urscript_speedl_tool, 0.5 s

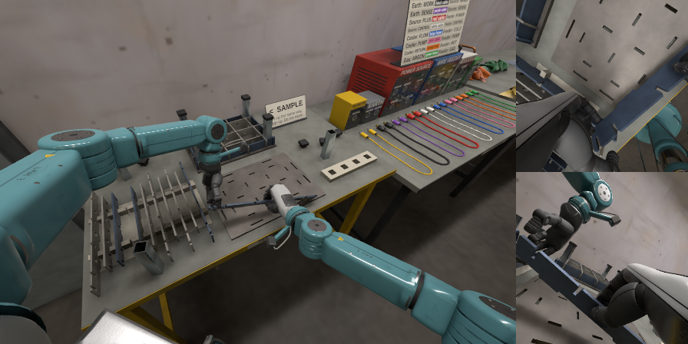R 30 530 418, -35 80 49, -13 -56 82, 0, tips 14 39 124, 19 53 125, 5 54 125. L -119 506 374, 15 51 -84, 35 -83 -44, 37, tips 15 -11 113, 15 -83 114, 6 -44 74. Base. Head 20 44. Camera 607, 0 70 72, 100 0 0

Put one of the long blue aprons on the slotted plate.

speedl(in_tool([0.000, 0.000, 0.000, 0.00, 0.00, 0.00]), a=5) # right
rq_move(255) # right
set_thumb([0.000, 0.000, 0.000]) # right
set_index([0.000, 0.000, 0.000]) # right
set_middle([0.000, 0.000, 0.000]) # right
speedl(in_tool([-0.004, 0.015, -0.078, 0.01, 0.00, 0.00]), a=5) # left
rq_move(155) # left
set_thumb([0.000, 0.000, 0.000]) # left
set_index([0.000, 0.000, 0.000]) # left
set_middle([0.000, 0.000, 0.000]) # left
set_base([0.000, 0.000, 0.000])
set_head([0.00, 0.00])
